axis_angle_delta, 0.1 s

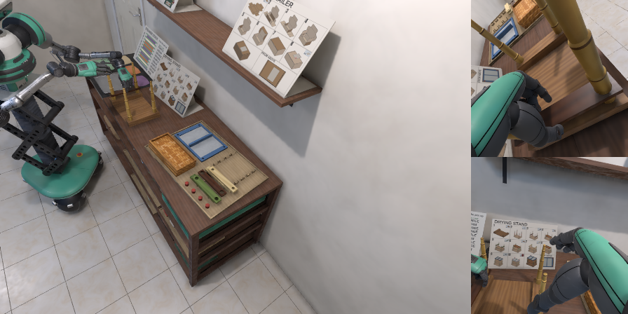R 531 -55 393, 10 64 -77, 84 36 41, 96, tips 15 -12 123, 21 106 124, 4 106 125, -13 107 122, -28 104 102. L 521 259 97, -3 -2 -100, -67 74 0, 26, tips 15 -18 124, 15 -75 125, 6 -43 73, -10 -41 61, -22 -40 56. Base. Camera 1219 -1321 1191, 6 69 -72, 99 4 12

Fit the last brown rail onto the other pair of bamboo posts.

right position: 0.0 0.0 0.0; thumb: 0.0 0.0 0.0; index: 0.0 0.0 0.0; middle: 0.0 0.0 0.0; ring: 0.0 0.0 0.0
left position: -0.1 0.0 4.4; gripper: 2.6; thumb: 0.0 0.0 0.0; middle: 0.0 0.0 0.2; ring: 0.0 0.0 0.1; little: 0.1 0.1 0.3
base: 0.0 0.0 0.0
